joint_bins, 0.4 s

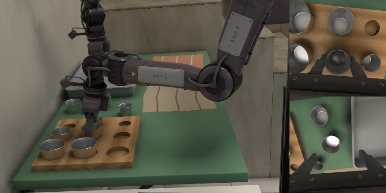R joints 82 37 -96 72 -77 -3 125, 560 -239 132, 0 0 -100, 0 -100 0, 110. L joints 16 -2 -24 80 5 -84 20, 550 64 42, 22 0 -98, 1 -100 0, 58. Torso joints 837. Base. Camera 272 1133 556, 9 -93 -36, -99 -7 -8

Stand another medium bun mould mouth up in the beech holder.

128 128 128 128 128 128 128 255 128 128 128 123 128 133 128 129 128 128 128 128
